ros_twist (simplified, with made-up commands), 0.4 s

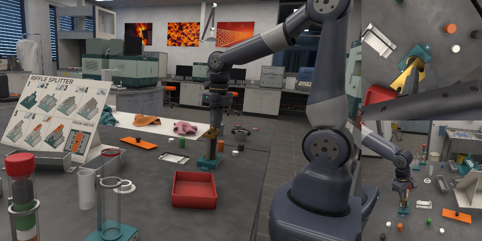R 410 -64 131, 0 -1 -100, -40 -92 1, 16. Base. Camera 126 781 341, 44 -87 -22, -89 -46 5

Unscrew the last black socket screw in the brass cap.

twist: {linear: {x: 0.000, y: 0.000, z: 0.000}, angular: {x: 0.00, y: 0.00, z: -2.25}}
gripper: {position: 0.016}
cmd_vel: {linear: {x: 0.000, y: 0.000}, angular: {z: 0.000}}
